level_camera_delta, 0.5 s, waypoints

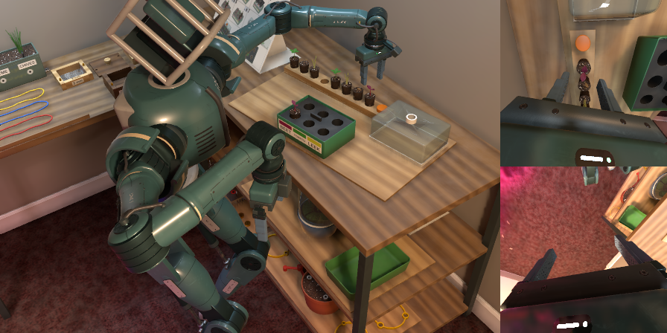R -21 890 823, 0 100 0, 31 0 95, 110. L 323 1051 1559, 0 100 -1, -89 -1 -45, 53. Base. Camera 1191, -5 67 74, 100 7 0

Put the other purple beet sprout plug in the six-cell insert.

R500500501 L500530500500500499500 B500500500
